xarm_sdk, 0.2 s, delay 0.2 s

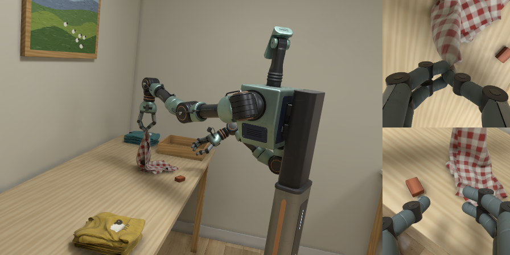R 466 -115 150, 56 58 -60, 81 -53 24, 41, tips 0 -30 145, 12 29 147, -12 29 147. L 671 80 245, 1 0 -100, -86 -51 -1, 0, tips 0 4 142, 12 -5 144, -12 -5 144. Base. Camera -507 1503 646, 52 -83 -19, -83 -55 12
right.set_servo_cartesian([465.8, -115.3, 149.8, 158.3, -49.8, 73.6])
right.set_gripper_position(279)
right.move_thumb(0.0, -29.8, 145.5)
right.move_index(11.5, 29.0, 147.2)
right.move_middle(-11.5, 28.5, 146.8)
left.set_servo_cartesian([671.4, 80.4, 245.4, -179.2, -0.2, -59.6])
left.set_gripper_position(0)
left.move_thumb(0.0, 4.4, 142.1)
left.move_index(11.5, -5.0, 144.0)
left.move_middle(-11.5, -4.9, 143.8)
base.move(0.0, 0.0, 0.0)

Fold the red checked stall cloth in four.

right.set_servo_cartesian([466.4, -115.0, 149.3, 158.4, -49.8, 73.5])
right.set_gripper_position(280)
right.move_index(11.5, 28.9, 147.2)
right.move_middle(-11.5, 28.7, 146.8)
left.set_servo_cartesian([671.9, 80.4, 245.1, -179.3, -0.2, -59.7])
left.move_thumb(0.0, -12.6, 132.2)
left.move_index(11.5, 8.9, 136.8)
left.move_middle(-11.5, 8.8, 136.9)
base.move(6.1, 117.1, -8.5)
